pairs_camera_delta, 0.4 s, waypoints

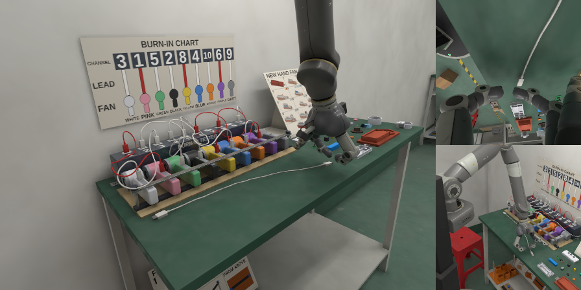R 341 37 740, 36 80 48, -40 -33 85, 16, tips 0 -21 158, 30 122 159, 0 18 160, -30 123 158. Base. Camera 341, -7 -94 -33

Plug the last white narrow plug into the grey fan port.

position x=-21 y=-8 z=+30 rotation rx=+2.2 ry=-2.3 rz=+0.2 grip=-1 thumb thumb_x=+0 thumb_y=+0 thumb_z=+0 index index_x=+0 index_y=+4 index_z=-4 middle middle_x=+0 middle_y=+0 middle_z=+0 ring ring_x=+0 ring_y=+1 ring_z=-2
